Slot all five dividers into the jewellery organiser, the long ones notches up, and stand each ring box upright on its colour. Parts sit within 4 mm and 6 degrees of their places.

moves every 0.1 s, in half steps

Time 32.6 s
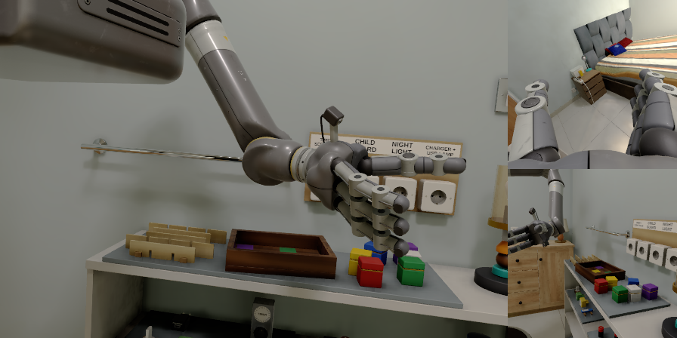C506 R558519380572507431434538436153t500408676i530590678m500590678r470590678e454432438

Rt500501500i500499500m500499500r500499500
R492502508506500499500t500509500i500491500m500491500r500491500
R478506522516500498500t500512500i500488500m500488500r500488500
R460512538530502495500t500511499i500489499m500489499r500489499
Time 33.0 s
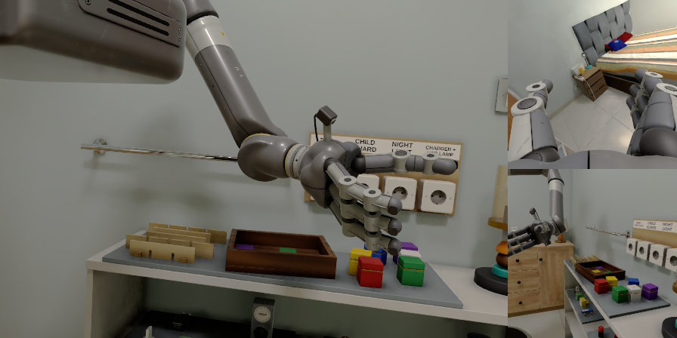C506 R555520383572512431434545439140t500417677i530580679m500580679r470580679e453430437

R441516557542506494500t500508499i500490499m500490499r500490499
R430520570550508494500t500507500i500489500m500489500r500489500
R425522575554512493500t500507500i500488500m500488500r500488500
R421524576556514493500t500507500i500488500m500488500r500488500
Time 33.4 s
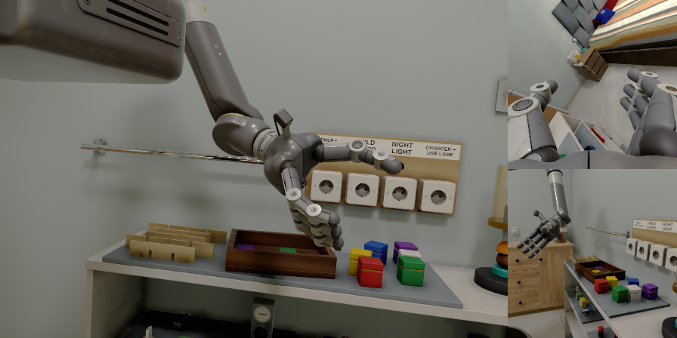C506 R539525398568534435434567466119t500425676i530567678m500567678r470567678e447416434

R421524576556516495500t500507500i500488500m500488500r500488500
R423524576554520495500t500508499i500488500m500488500r500488500
R424524578555522497500t500508499i500488500m500488500r500488500
R424524578553524498500t500509499i500488500m500488500r500488500
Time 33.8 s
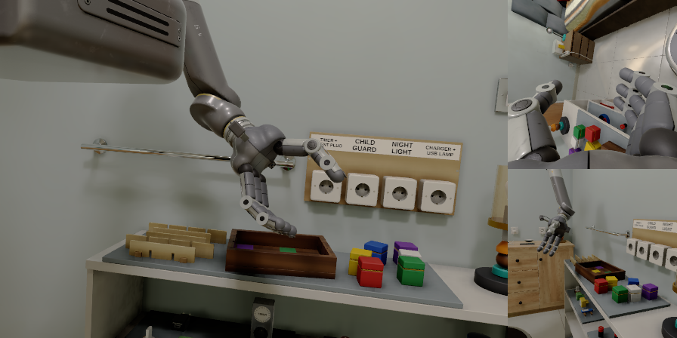C506 R522531416561557445435576506096t500434676i530553678m500553678r470553678e443404429

R423524576551528500500t500510500i500488500m500488500r500488500
R423524576550530503500t500511500i500488500m500488500r500488500
R425524575550532503500t500511500i500488500m500488500r500488500
R425526573548532505500t500511500i500488500m500488500r500488500e491480488
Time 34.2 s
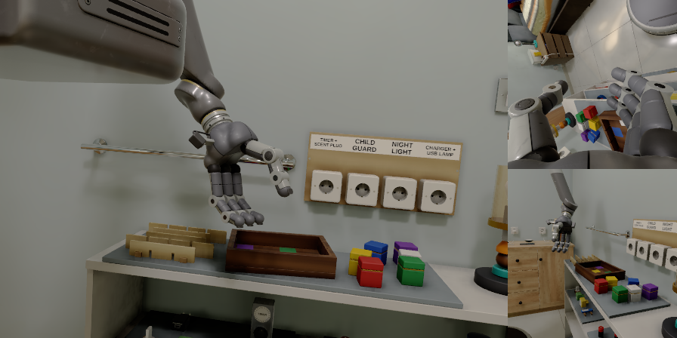C506 R504537433550576458441565548071t500445676i530539678m500539678r470539678e442398425

R425526575547534507500t500512500i500488500m500488500r500488500
R423524576545536508500t500512500i500488500m500488500r500488500
R425526575544538510500t500512500i500488500m500488500r500488500
R425526573542540513500t500512500i500488500m500488500r500488500
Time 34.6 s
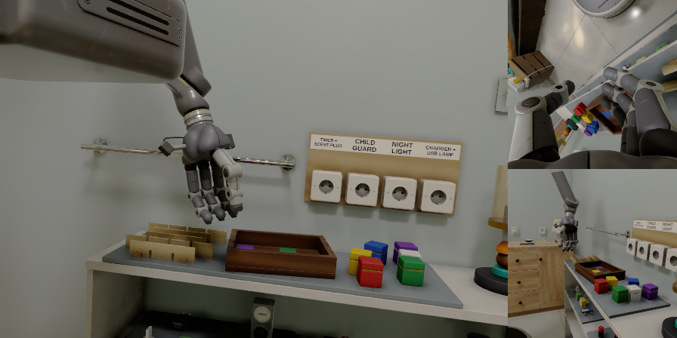C506 R487543450535590474457540581045t500458676i530525678m500525678r470525678e440395424

R425526573540542513500t500512500i500490500m500490500r500490500
R425526575539542516500t500512500i500495500m500495500r500495500
R425528575537542518500t500512500i500496500m500496500r500496500
R425528575536542520500t500512500
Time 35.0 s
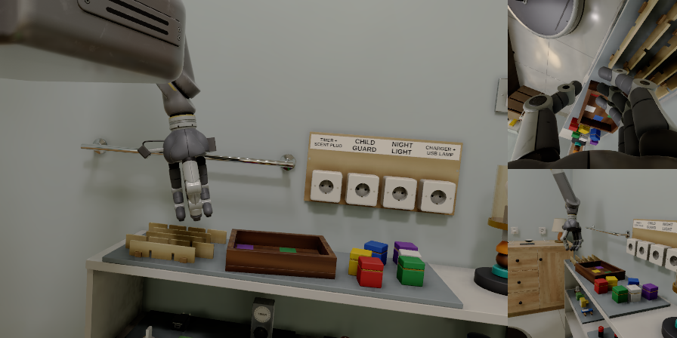C506 R469549467519598492484511598024t500471676i530518678m500518678r470518678e441396424

R427528573534544523500t500512500
R432528567530542524500t500503499i500497499m500497499r500497499
R439526562526538523500t500509496i500494498m500494498r500494498
R455526545518526516500t500502500i500499500m500499500r500499500
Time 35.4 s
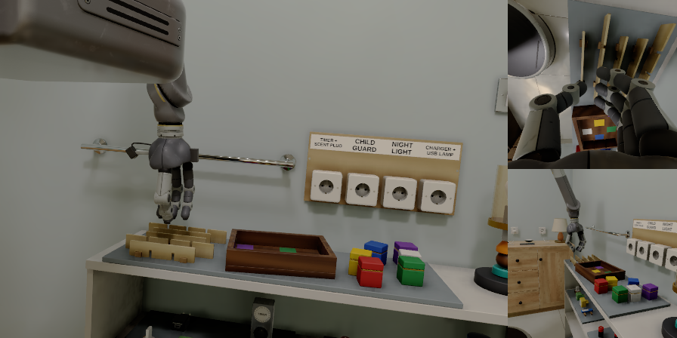C506 R454554482503600509514491599011t500480674i530514677m500514677r470514677e445399426

R473526527t500508498i500497499m500497499r500497499
R488520511t500511496i500496498m500496498r500496498
Rt500498501i500502501m500502501r500502501
R502502500t500497502i500504501m500504501r500504501
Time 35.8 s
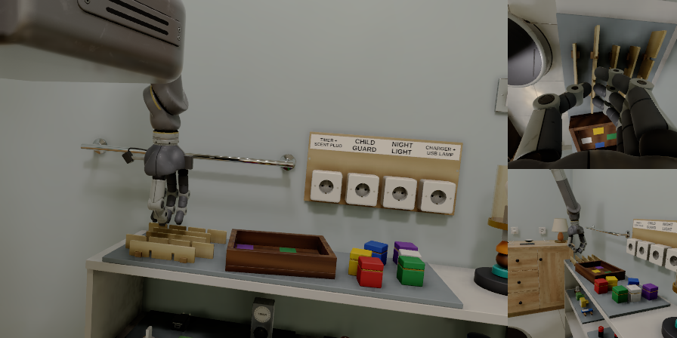C506 R452557484502599510516489598004t500485673i530513677m500513677r470513677e445403428

Ri500505502m500505502r500505502
hold
Rt500499501
hold
hold
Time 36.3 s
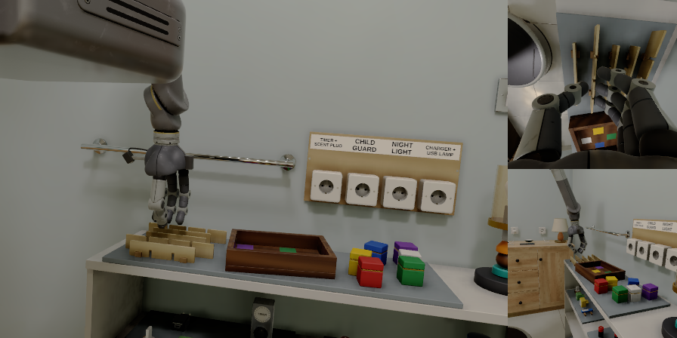C506 R452557484502599511515489598012t500481676i530516678m500516678r470516678e445403428

R499512504512502499500
R496526509524504496500
R496530509
R497526507506500499500
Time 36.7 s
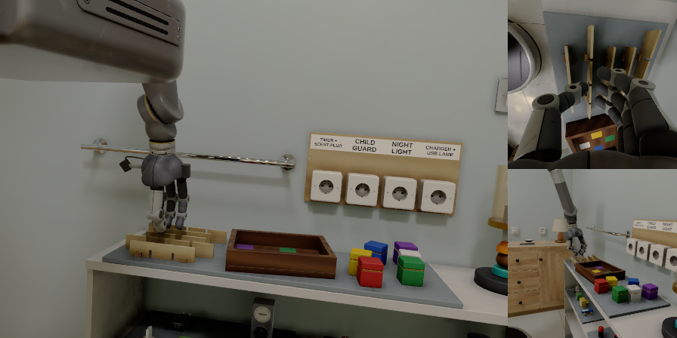C506 R451562486504598521517479596012t500481676i530516678m500516678r470516678e444405429

R501516504
hold
hold
hold
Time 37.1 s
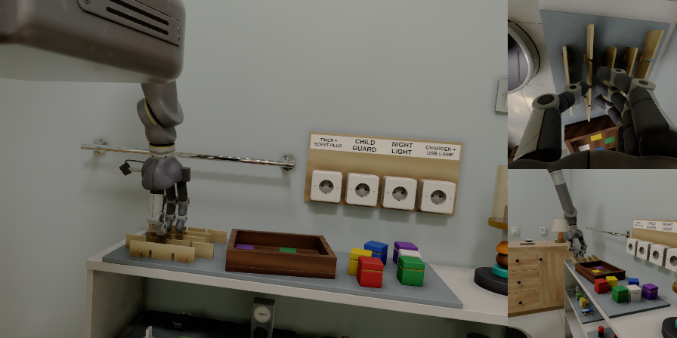C506 R451564486504598521516478596012t500481676i530516678m500516678r470516678e444407430

hold
R500500500
hold
hold
R500504502488500503500
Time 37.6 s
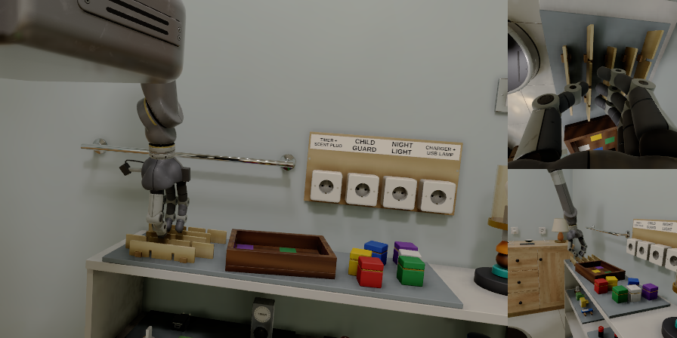C506 R451564486504598520517479596012t500481676i530516678m500516678r470516678e444407430

R499510504479500505500
R501518504484500504500
R500526502494500501500
R500528498
